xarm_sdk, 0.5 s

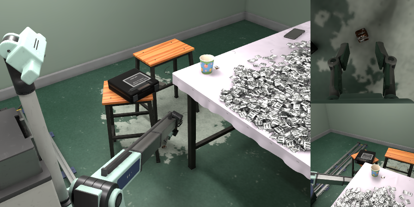R 745 622 73, -16 30 -94, 88 48 0, 48. Base. Camera -144 -820 1542, 41 72 -57, 84 -53 -6
arm.set_servo_cartesian([745.1, 621.6, 72.9, 179.8, -19.8, 118.9])
arm.set_gripper_position(426)
base.move(0.0, 0.0, 0.0)

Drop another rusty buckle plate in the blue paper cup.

arm.set_servo_cartesian([746.5, 631.5, 48.4, 180.0, -19.8, 138.3])
base.move(0.0, 0.2, 0.0)
